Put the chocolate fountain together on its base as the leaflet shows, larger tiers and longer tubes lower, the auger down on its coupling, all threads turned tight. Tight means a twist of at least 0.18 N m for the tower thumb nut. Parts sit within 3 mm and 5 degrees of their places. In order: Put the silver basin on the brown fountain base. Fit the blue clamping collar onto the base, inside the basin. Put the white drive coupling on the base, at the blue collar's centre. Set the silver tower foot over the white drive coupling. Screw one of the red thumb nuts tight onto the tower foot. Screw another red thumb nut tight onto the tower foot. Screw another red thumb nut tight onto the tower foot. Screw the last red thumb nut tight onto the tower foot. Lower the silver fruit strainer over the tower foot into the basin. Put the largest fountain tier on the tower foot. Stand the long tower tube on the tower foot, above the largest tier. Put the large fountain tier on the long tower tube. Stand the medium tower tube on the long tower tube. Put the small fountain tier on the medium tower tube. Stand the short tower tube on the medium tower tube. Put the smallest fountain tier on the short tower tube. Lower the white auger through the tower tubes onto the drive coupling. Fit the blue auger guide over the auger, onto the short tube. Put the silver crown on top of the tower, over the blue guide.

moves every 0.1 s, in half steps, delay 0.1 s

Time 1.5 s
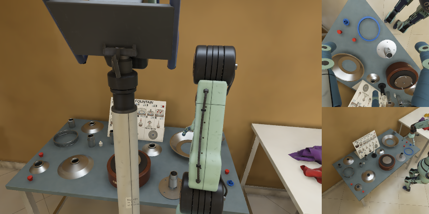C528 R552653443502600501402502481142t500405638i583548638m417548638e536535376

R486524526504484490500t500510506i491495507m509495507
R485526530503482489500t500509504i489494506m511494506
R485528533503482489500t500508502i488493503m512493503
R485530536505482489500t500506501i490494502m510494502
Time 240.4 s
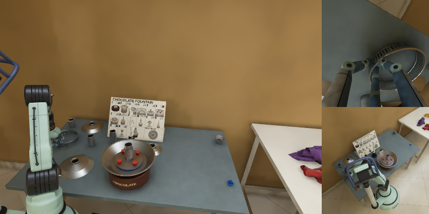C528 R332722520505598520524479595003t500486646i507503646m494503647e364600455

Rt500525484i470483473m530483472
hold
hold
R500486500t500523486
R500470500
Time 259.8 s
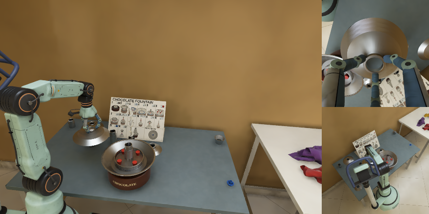C528 R404666493499600500506500600049t500467646i526515646m471517646e373585412

R588440527
R594446513
R596458490
R599470470
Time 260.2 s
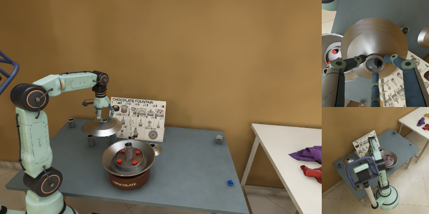C528 R424654498499600501506500600049t500467646i526515646m471517646e376587423

R593488451499502499500
R587502434
R578512422
R571518418
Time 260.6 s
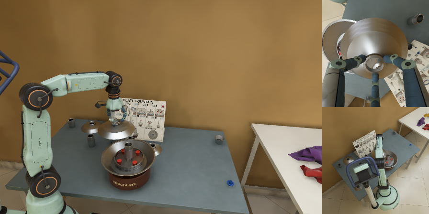C528 R444652486499600500507500600049t500467646i526515646m471517646e379588428

R570520417
R567524417
R553540434
R540556450
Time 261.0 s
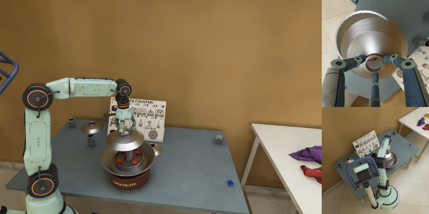C528 R460658467499600501507499600049t500467646i526515646m471517646e382588429

R522552474
R506536491
R497518500
hold
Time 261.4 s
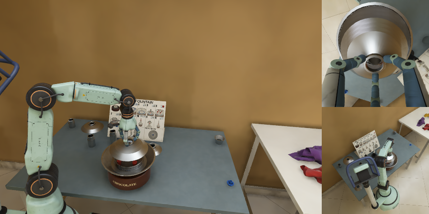C528 R463667464499600500507500600049t500467646i526515646m471517646e384589430

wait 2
R500500500
R499504499501500499500
R497506500
R497508500
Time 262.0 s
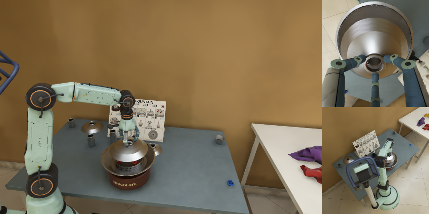C528 R463668464500600500507500600049t500467646i526515646m471517646e384589430

R500510500
R500510500
R500508500
R501508501
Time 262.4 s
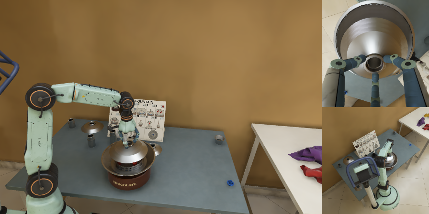C528 R462670464500600501507499600048t500467646i526515646m471517646e384589430

R501508501
R500508500i467483481m532480482
R500510500
R500510500
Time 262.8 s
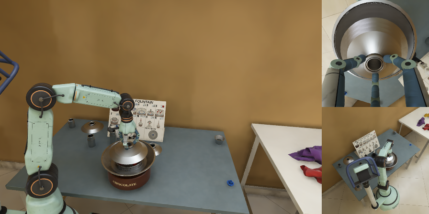C528 R462672464500600501507499600048t500467646i526515646m471516646e385589430

R501508501
R501508501
R500508500
R500508500
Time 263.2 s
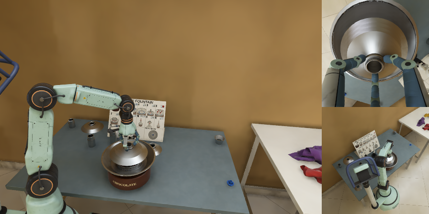C528 R462674464500600501507499600049t500466646i526515646m471516646e385589430

R500508500
R501508501
R500498500i469482482
hold
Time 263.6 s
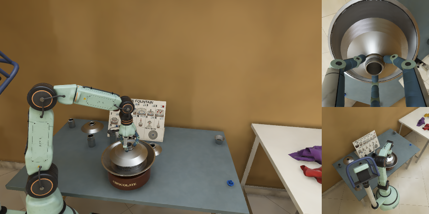C528 R462675464500600501507499600049t500466646i526515646m471516646e385589430

hold
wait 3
R500500500t500518493i479487490m523487490
Rt500504499i495497499m506497499
Rt500499500i501501500m499501500
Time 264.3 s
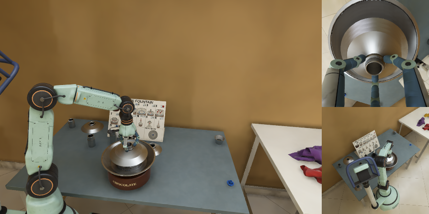C528 R462675464500600501507499600050t500466646i526515646m470516647e385589430

Rt500497500i503502500m497502500
Rt500494500i507504500m495503500
Rt500494500i508505500m496503500
Rt500497500i506503500
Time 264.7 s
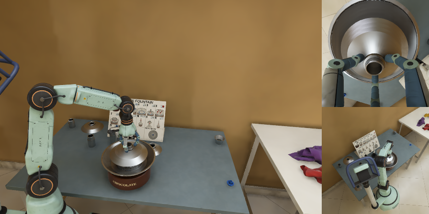C528 R462675464500600501507499600059t500461646i531518647m467518647e385589430

Rm499501500
Rt500501500
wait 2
R500488500
R499472501
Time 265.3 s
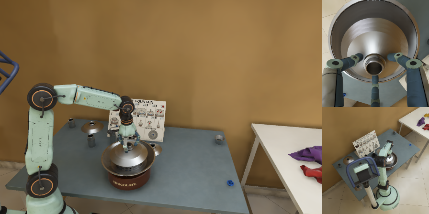C528 R462675464500600501507499600065t500460646i535520647m465520647e385589430

R490450504
R475438512t500505500i496498500m505498500
R447444523
R426462536i496498500m504498500
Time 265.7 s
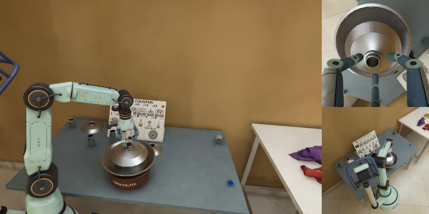C528 R460665465500600501507499600063t500461646i535520647m466519647e381588429

R419482552t500505499i493496498m507496498
R423500568t500501500i499500500m501499500
R439520577i500500501m499500500
R450532586i502501501
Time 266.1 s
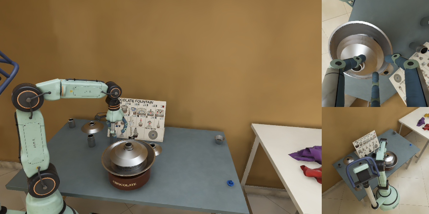C528 R443661476501600500507500600050t500466646i529517646m472516646e374587424

R460540590
R469544592
R474550592
R477552589
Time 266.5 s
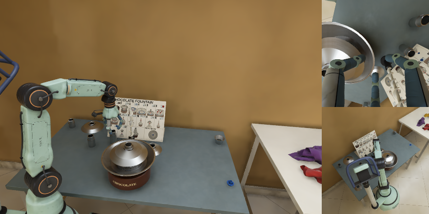C528 R434669494501600500507500600054t500465646i530518647m470517646e380588429

R479552591
R479554591
R480556592
R481552588
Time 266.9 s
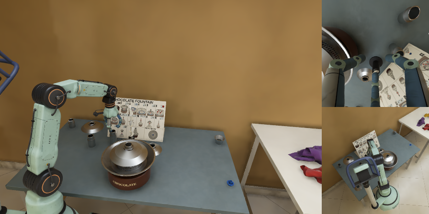C528 R429680514500600499507500600054t500465646i530518647m470517646e387593441

R481550582
R484544571
R489534554
R495520531
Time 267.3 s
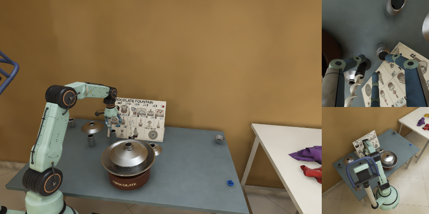C528 R424690531500600500507500600054t500465646i530518647m470517646e391601455

R497510514
hold
hold
hold
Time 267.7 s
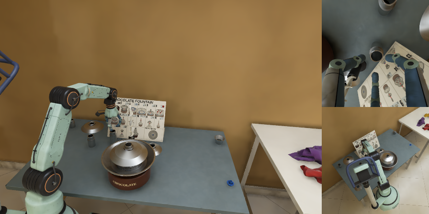C528 R423693536500600500507500600054t500465646i530518647m470517646e392603459

R499506501
R496514501
R494526503
R494536503499500501500
R496544501
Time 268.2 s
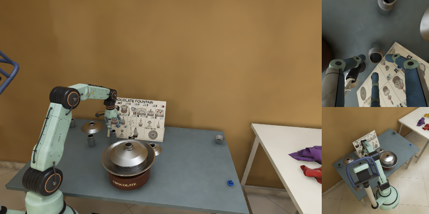C528 R423695536500600500507500600054t500465646i530518647m470517646e392604459

R499542501t500504500i495497500m504498500
R500530500
R500518500t500504500m504498500
R500508500t500504500i495497500m504498500
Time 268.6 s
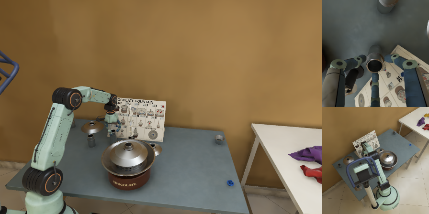C528 R422704536499600500507500600048t500468646i527516647m472516646e393606462

Rt500504500i495497500m504498500
R500500500t500504500m504498500
Rt500502500i495497500m504498500
Rt500504499i493496498m506497498
